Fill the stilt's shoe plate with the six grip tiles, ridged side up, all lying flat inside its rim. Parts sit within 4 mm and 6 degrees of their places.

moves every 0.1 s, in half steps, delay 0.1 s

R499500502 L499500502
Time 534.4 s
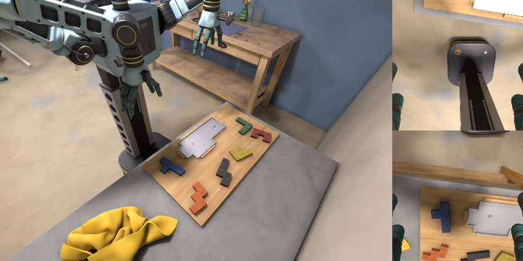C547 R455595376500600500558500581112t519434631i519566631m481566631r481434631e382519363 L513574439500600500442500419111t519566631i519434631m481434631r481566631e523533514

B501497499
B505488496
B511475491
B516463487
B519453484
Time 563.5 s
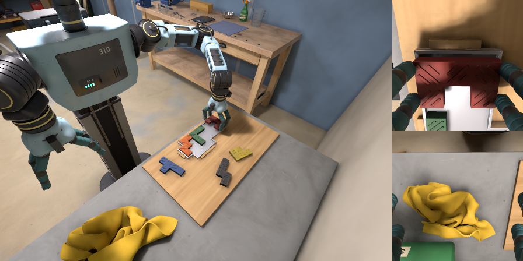C547 R425595312500600500569500573112t519434631i519566631m481566631r481434631e351519310 L526645405500600500573500431077t519547631i519453631m481453632r481547632e508578478

L497510501
L499510502
L501506503
hold
hold
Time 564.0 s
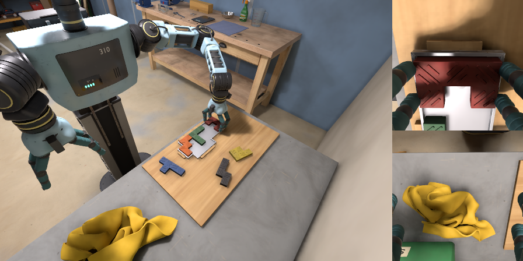C547 R425595312500600500569500573112t519434631i519566631m481566631r481434631e351519310 L526647405500600500573500431077t519547631i519453631m481453632r481547632e508579478

hold
L499502502t500491500i500513500m500513500r500488500
Lt500497500i500504500m500504500r500496500
Lt500501500i500499500m500499500r500501500
L497496501t500503500i500497500m500497500r500503500
L497480501t500503500i500497500m500497500r500503500
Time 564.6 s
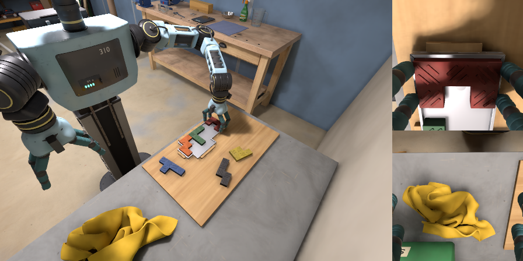C547 R425595312500600500569500573112t519434631i519566631m481566631r481434631e351519310 L526647405500600500573500431081t519549631i519451631m481451631r481549631e508579478

L498462496t500498500i500502500m500502500r500498500
L499448480500498500500t500492500i500510500m500510500r500490500
L503444456500494500500t500488500i500518500m500518500r500483500
L505454420500488500500t500497500i500504500m500504500r500496500
L510464387500484500500
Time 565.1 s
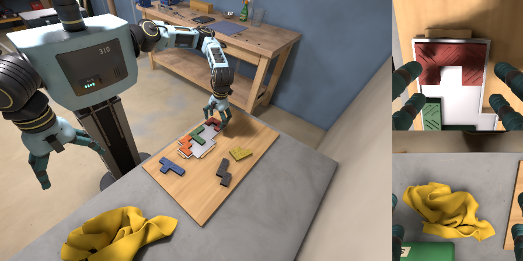C547 R424595313500600500569500573112t519434631i519566631m481566631r481434631e351519310 L526639400500600500574500433063t519541631i519461632m481461632r481539632e509579476

L511480361500482500500
L510490348500480500500
L509496342498478499500
L510498344498478499500
L510500351498478496500
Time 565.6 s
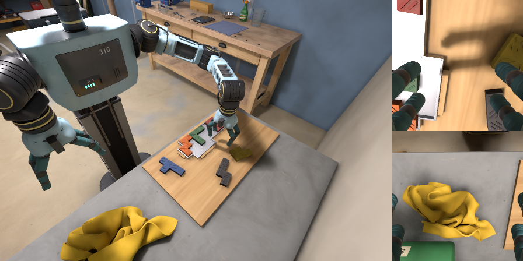C547 R425595312500600500569500573112t519434631i519566631m481566631r481434631e351519310 L529635366498600501584502446070t519543631i519457631m481457631r481543631e515590440

L510504362498480496500
L506512393498484496500
L504518426498490496500
L502524461498494496500
L503526485
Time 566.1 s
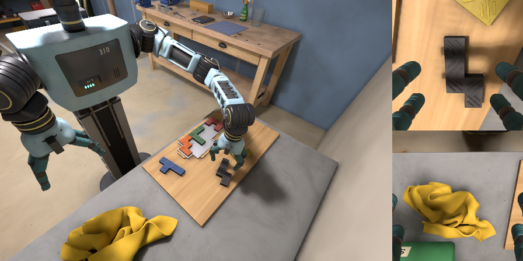C547 R424595312500600500569500573112t519434631i519566631m481566631r481434631e351519310 L530638344499600501589501455070t519543631i519457631m481457631r481543631e511589419

L501520498
L501512503
hold
hold
hold
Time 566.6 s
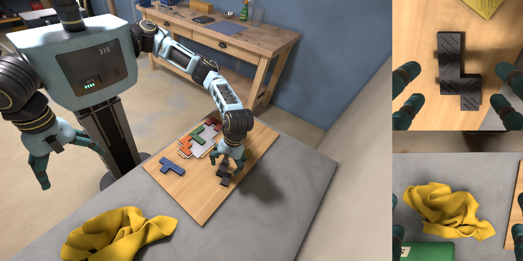C547 R424595312500600500569500573112t519434631i519566631m481566631r481434631e350519310 L531641343500600500590500456070t519543631i519457631m481457631r481543631e510590417

hold
hold
L501498503
hold
L501498503
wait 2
L499514504
L501530506
L501540506
L499540504t500494500i500505500m500505500r500495500
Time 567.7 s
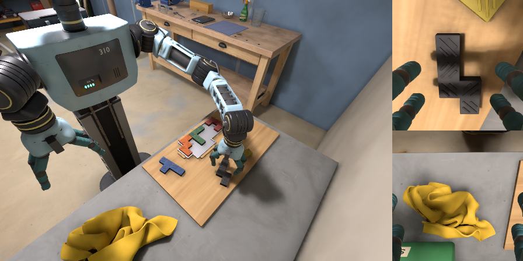C547 R424595312500600500569500573112t519434631i519566631m481566631r481434631e350519310 L531643343500600500590500456070t519543631i519457631m481457631r481543631e510590417

L499528502t500488500i500511500m500511500r500489500
L497516501t500488500i500511500m500511500r500489500
Lt500488500i500512500m500512500r500489500
Lt500488500i500512500m500512500r500492500
Lt500488500i500499500m500499500r500500499
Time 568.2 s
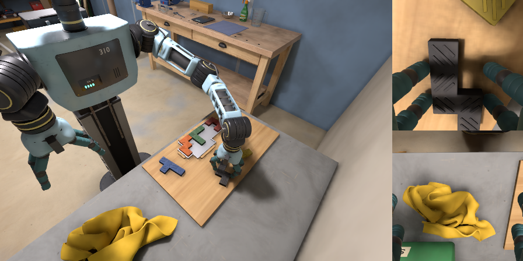C547 R424595312500600500569500573112t519434631i519566631m481566631r481434631e350519310 L531649343500600500590500456044t519529631i519468632m481467632r481535632e509592417

Lt500488500m500498499
Li500503499m500503499
Lt500500499i500510498m500510498r500493499
Lt500499497i500516496m500516497r500487498
Lt500495496i500520495m500520495r500481497
